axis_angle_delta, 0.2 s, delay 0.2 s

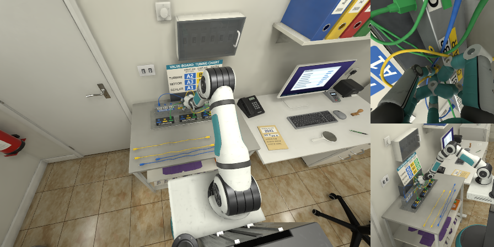R 798 3 956, 79 9 -61, -23 96 -16, 14, tips 0 -3 144, 26 -8 108, 16 21 108, -5 14 146, 20 7 93. Base. Camera 15 172 1732, 58 -12 -81, -20 -98 0

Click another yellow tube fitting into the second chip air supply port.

position: -0.2 0.4 -1.1; rotation: -0.77 0.01 -0.64 3.1; gripper: 1.1; thumb: 0.0 1.3 -1.0; index: 0.0 0.0 0.0; middle: 0.0 0.0 0.0; ring: 0.7 -1.8 -1.1; little: 0.0 0.0 0.1
base: 0.0 0.0 0.0
